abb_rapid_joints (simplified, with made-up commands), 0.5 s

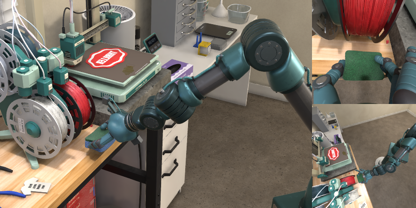R joints 17 31 106 27 -3 104, 644 -346 60, 49 -62 -61, -70 -70 15, 68, tips 0 -49 144, 35 92 138, 12 31 146, -12 43 146, -35 92 138. Camera 922 979 960, -28 -82 -50, -95 31 2
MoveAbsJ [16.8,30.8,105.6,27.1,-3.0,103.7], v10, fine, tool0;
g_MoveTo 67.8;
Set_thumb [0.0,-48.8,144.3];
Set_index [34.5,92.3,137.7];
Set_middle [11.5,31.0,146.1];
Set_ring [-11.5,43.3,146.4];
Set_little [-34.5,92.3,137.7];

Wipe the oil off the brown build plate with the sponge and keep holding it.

MoveAbsJ [22.0,20.3,105.8,23.5,5.2,95.8], v300, fine, tool0;
g_MoveTo 51.2;
Set_thumb [0.0,-43.3,144.3];
Set_index [34.5,92.5,136.6];
Set_middle [11.5,29.4,145.9];
Set_ring [-11.5,36.3,146.4];
Set_little [-34.5,92.5,136.6];
